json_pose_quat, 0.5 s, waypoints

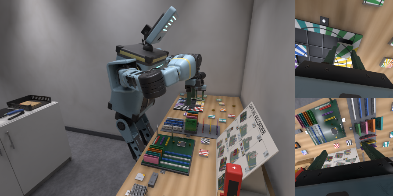R 396 -182 278, -1 0 -100, 0 100 0, 110. L 355 502 47, -1 0 -100, 100 6 -1, 46. Base. Camera 547 -1048 602, -41 85 -34, 91 41 -6
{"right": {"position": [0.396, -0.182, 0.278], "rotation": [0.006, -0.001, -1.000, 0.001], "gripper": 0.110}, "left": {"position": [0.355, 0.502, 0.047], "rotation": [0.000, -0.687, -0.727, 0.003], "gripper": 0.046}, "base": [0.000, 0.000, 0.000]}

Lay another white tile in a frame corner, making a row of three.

{"left": {"position": [0.356, 0.510, 0.043], "rotation": [0.001, -0.688, -0.726, 0.002], "gripper": 0.037}}
